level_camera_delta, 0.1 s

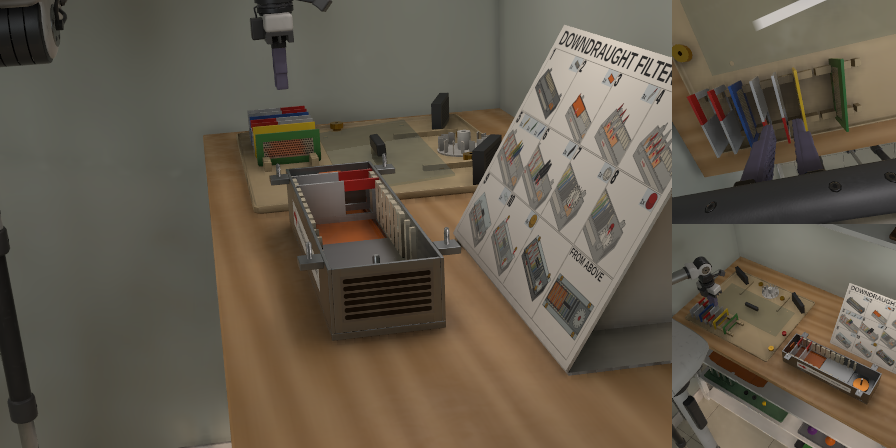R -115 300 1785, 1 100 0, 14 0 -99, 20. Base. Camera 1232, -2 30 95, 100 6 0

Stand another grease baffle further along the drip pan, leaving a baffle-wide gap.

R488507562501500500500 B500500500
